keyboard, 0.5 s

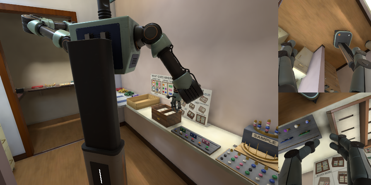R 267 407 936, -3 100 9, -25 -10 96, 22, tips 0 -20 145, 12 19 147, -12 19 147. L -539 -44 1186, 0 100 0, 96 0 -28, 126, tips 0 75 145, 12 -74 147, -12 -74 147. Base. Camera 569, -1 26 97, 100 5 0

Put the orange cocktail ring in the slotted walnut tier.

R> w1 L> d1 w2 B -5 3 -2.1
